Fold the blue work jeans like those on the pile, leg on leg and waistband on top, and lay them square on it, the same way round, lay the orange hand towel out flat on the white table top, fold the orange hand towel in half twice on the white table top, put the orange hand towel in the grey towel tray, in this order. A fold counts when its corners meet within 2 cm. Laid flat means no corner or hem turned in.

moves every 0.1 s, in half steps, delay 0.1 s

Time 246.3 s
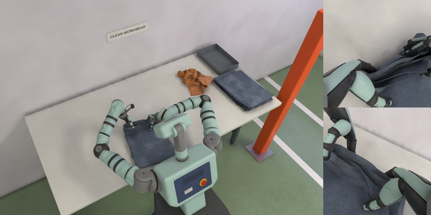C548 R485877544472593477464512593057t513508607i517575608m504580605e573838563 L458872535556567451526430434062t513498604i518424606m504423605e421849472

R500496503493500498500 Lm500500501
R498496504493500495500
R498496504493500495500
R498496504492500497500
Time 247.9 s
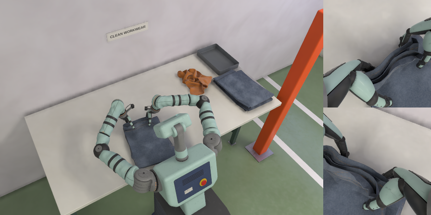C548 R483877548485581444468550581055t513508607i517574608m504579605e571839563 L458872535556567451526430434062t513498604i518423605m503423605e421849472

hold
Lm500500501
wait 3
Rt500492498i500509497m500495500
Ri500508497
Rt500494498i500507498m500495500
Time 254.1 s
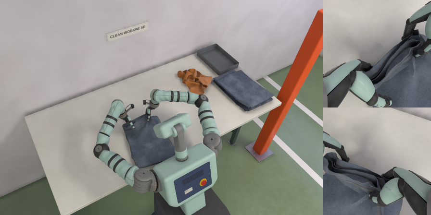C548 R482870550489574434471561574019t514530603i517570608m503552607e569836563 L458872535556567451526430434062t513498604i517423605m504424605e421849472

R503488503496500498500 Li500501500
R503490503
hold
hold
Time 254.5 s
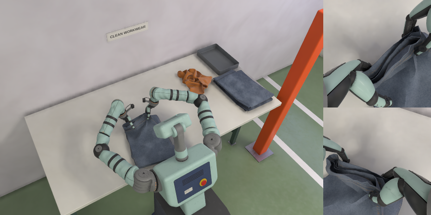C548 R482868551490572431472564571019t514530603i517571608m503552607e567835562 L458872535556567451526430434062t513498604i517423605m504424605e421849472

hold
Lm500500499
L501496499t500501500i501499501m500498499
R501492499 L500494500
R501490501 L500494503t500504500i500497501m500495500
R501490501 L500494506i500497500
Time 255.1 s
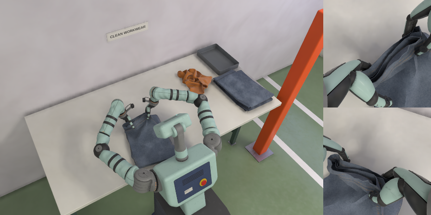C548 R482868551490572431472564572019t514530603i517571608m503552607e567835562 L458872536556567451526430434064t513498604i518422606m504422605e422848472

R503488500 L500492508t500505501i500496500m500496501
R501488499 L497492511t500504500i500495499m500497500
R501488499 L497494511t500505500i499495499m500496500
R501488499 L497498511i499496499
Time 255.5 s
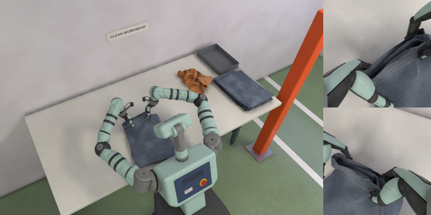C548 R482866551490572432472564572019t515530603i517571608m503552607e567834562 L457871538556567450526429434075t512504605i518416605m504417605e423847474

R503490500 L495498513t500504499m500497500
R503490500 L495498513i500499500
R501490499 L495498513t500503499i500498500m500497500
R501492499 L495498513
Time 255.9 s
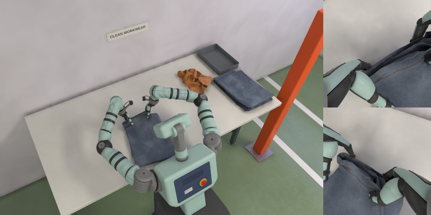C548 R482865551490572432472564572019t515530603i517571608m503552607e567833562 L456871542556566450526429434081t512508604i518412604m504413605e425847477

R501492499 L497500511m500498500
R501490499 L498502510
L498504510m500499500
R501492499 L498506510
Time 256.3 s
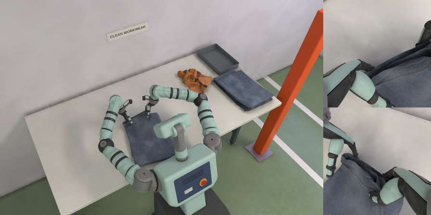C548 R482864551490572432472564572019t515530603i517572608m503552607e567833562 L455872545556567450526429434081t512510603i518412605m504411605e427847479

R501492499 L497506508
L497506506
R501494499 L500506503
L501504501
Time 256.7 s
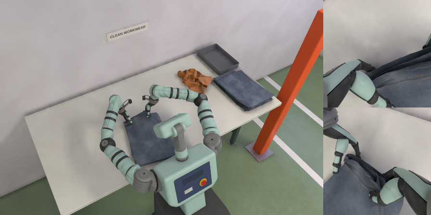C548 R482863551490572432472564572019t515530603i517572608m503552607e567832562 L454874547556567450526429434081t512510603i518412605m504411605e429848481

R503494500 L500500500
hold
hold
hold
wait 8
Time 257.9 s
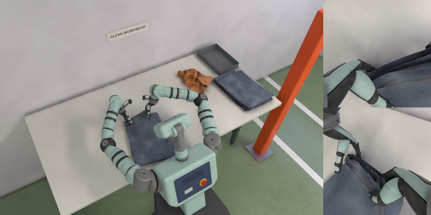C548 R482863551490572432472564572019t515530603i517572608m503552607e567832562 L454875548556567450526429434081t512510603i518412605m504411605e429848481

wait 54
R501492499 L504498499501498499500
R501488499 L508498500
R501486499 L513498502502496496500
R501484499 L515498505502494493500
R501484499 L513500502503492492500
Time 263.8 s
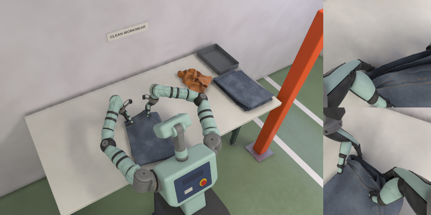C548 R482862551490572432472564572019t515530603i517572608m503552607e567831561 L455875548558566452526430434081t512510603i518412605m504411605e430849481

R501482499 L513500499505490493500
R501484499 L510498493502494496500
R501486499 L509496486500498497500
R501490499 L511498482500498497500
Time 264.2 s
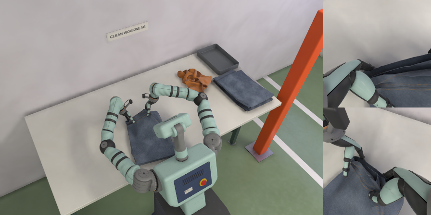C548 R482859551490572432472564572019t515530603i517572608m503552607e567830561 L458876549563564457526430434081t512510603i518412605m504411605e428851480

R501492499 L514498479502496496500
R501492499 L514498479
R501492499 L514496479e495514491
L512496478
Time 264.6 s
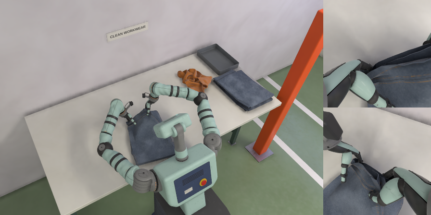C548 R482858551490572432472564572019t515530603i517572608m503552607e566829561 L460876545566563459526430434081t512510603i518412605m504410605e425853476

L510494478i500499499
L508492479
L507492480i500498499
L505490482
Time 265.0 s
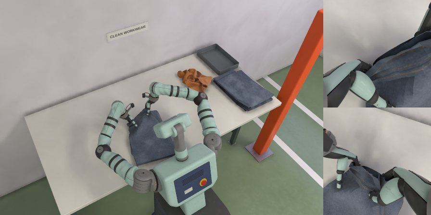C548 R482858551490572432472564572019t515530603i517572608m503552607e566829561 L462875541566563459526430434081t512510603i518413605m504410605e423854474

L508486485
L506484489i501496499
L505484490
L503486492
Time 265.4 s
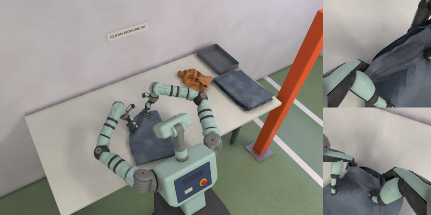C548 R482858551490572432472564572019t515530603i517572608m503552607e566829561 L463873538566563459526430434081t512510603i518412605m504410605e421852472

L503488494
hold
hold
Li500501500
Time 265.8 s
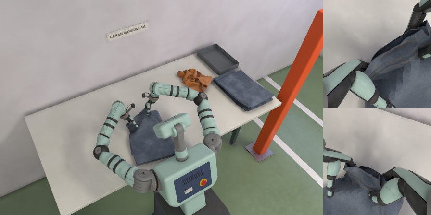C548 R482858551490572432472564572019t515530603i517572608m503552607e566829561 L464872537566563458526429434081t512510603i518408603m504410605e421851471

Li500502501
hold
Li500502501
Li499503501
hold
L501494499
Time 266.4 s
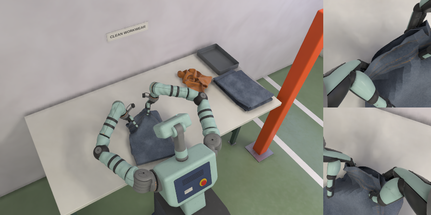C548 R482858551490572432472564572019t515530603i517572608m503552607e566829561 L464871537566563458526429434081t512510603i518410604m504410605e421851471

L501492499
L501488499499500499500
L501484499
L501482499i501501500
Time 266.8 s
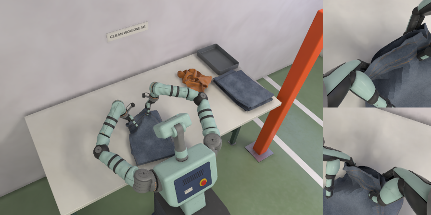C548 R482858551490572432472564572019t515530603i517572608m503552607e566829561 L464870537566562458525429434081t512510603i517411604m504410605e421850472

L501480499499500499500
L501476499497500500500
L501476499497500500500
L500478497
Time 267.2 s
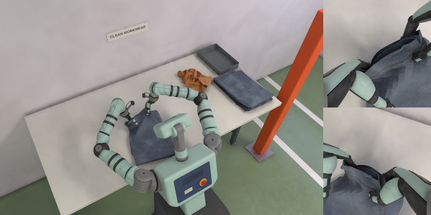C548 R482858551490572432472564572019t515530603i517572608m503552607e566829561 L464866538566561457525428436081t512510603i518411604m504410605e422847472

L502478496
L503478494
L503478494
L503478494i501503500
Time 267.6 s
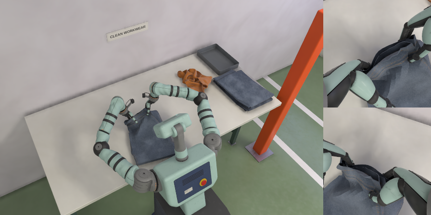C548 R482858551490572432472564572019t515530603i517572608m503552607e566829561 L464862537567561457525427436081t512510603i518411604m504410605e422844473

L505480493i501504501
L505486493i501505501
L503490494i500505502
L502492496i500507502
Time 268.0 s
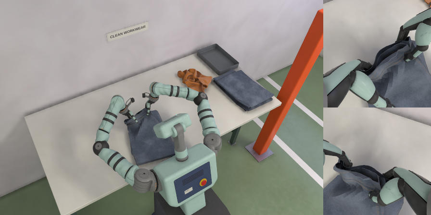C548 R482858551490572432472564572019t515530603i517572608m503552607e566829561 L464859536566561457525427436081t512510603i518414604m504410605e422841472

Li500507502
L501496499
Li500504501
hold
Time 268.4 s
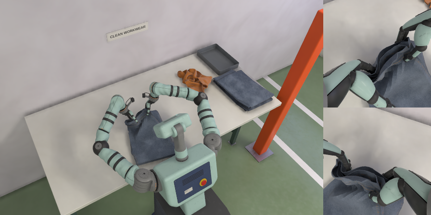C548 R482858551490572432472564572019t515530603i517572608m503552607e566829561 L464858536567561457525427436081t512510603i518419606m504410605e422841472

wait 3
Li499500500
hold
Li500499500
hold
Li501499499
hold
Li500499499
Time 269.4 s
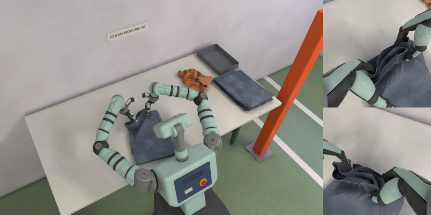C548 R482858551490572432472564572019t515530603i517572608m503552607e566829561 L464858536567561457525427436081t513510603i518420606m504410605e422841472

Li500501500
Li500502501
Li500503501
Li500503501
Li500501500
hold
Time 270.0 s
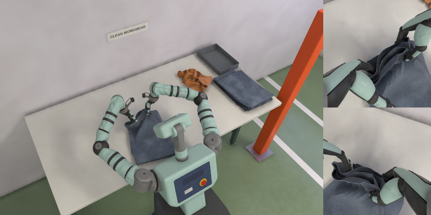C548 R482858551490572432472564572019t515530603i517572608m503552607e566829561 L464858536566561457525427436081t513510603i517421606m504410605e422841472

hold
Li500501500
Li500501500
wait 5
Li500501501
hold
Li500502500
Li500502500
Li500501500
hold
hold
Li500499500
hold
hold
Li500499500
hold
hold
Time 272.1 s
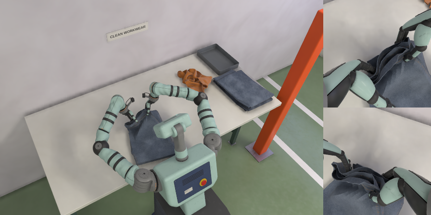C548 R482858551490572432472564572019t515530603i517572608m503552607e566829561 L464858536566561457525427436081t513510603i517419606m504410605e422841472

hold
Li500500499
Li500499499
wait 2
Li500501500
Li500502501
Li500503501
hold
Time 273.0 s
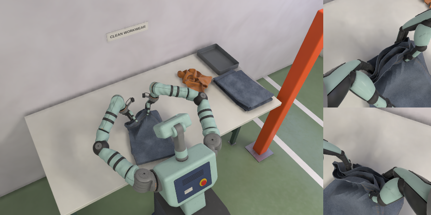C548 R482858551490572432472564572019t515530603i517572608m503552607e566829561 L464858536566561457525427436081t513510603i517418605m504410605e422841472

Li501503501
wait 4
Li499500500
Li499499499
hold
Li500499499
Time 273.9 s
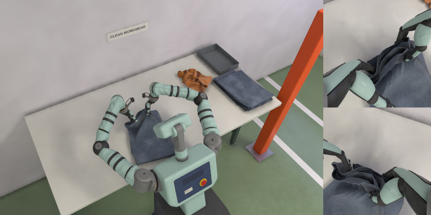C548 R482858551490572432472564572019t515530603i517572608m503552607e566829561 L464858536566561457525427436081t513510603i517420606m504410605e422841472

Li501500500
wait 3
Li500502501
hold
Li499503501
hold
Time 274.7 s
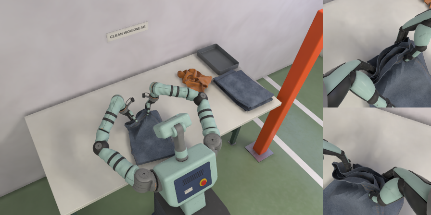C548 R482858551490572432472564572019t515530603i517572608m503552607e566829561 L464858536566561457525427436081t513510603i518420606m504410605e422841472

Li499501500
hold
Li500499499
Li501498499
hold
Li501499500
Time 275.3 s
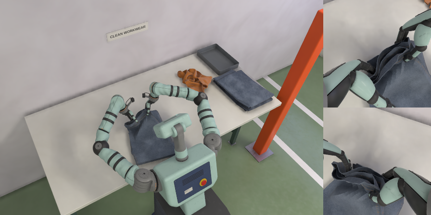C548 R482858551490572432472564572019t515530603i517572608m503552607e566829561 L464858536566561457525427436081t513510603i517419606m504410605e422841472

hold
Li500502501
Li500503501
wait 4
Li500500499
Li500499500
hold
Li500501500
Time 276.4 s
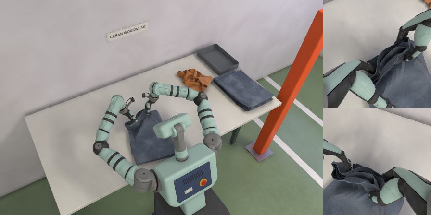C548 R482858551490572432472564572019t515530603i517572608m503552607e566829561 L464858536567561457525427436081t513510603i517420606m504410605e422841472

Li500501500
hold
hold
hold
hold
hold
hold
hold
hold
hold
hold
hold
Li500501500
hold
hold
Li500501500
hold
Li500502501
Li500501500
Li500502500
Li500501500
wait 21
L500494500
L498490504
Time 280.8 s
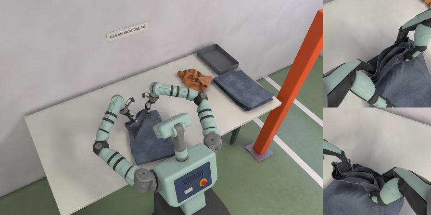C548 R482858551490572432472564572019t515530603i517572608m503552607e566829561 L464858536567561457525427436081t513510603i517421606m504410605e422841472

L495488510501498499500i501500500
L492488512
L491488514503500500500e513502518
L491488517504500502500e515504519
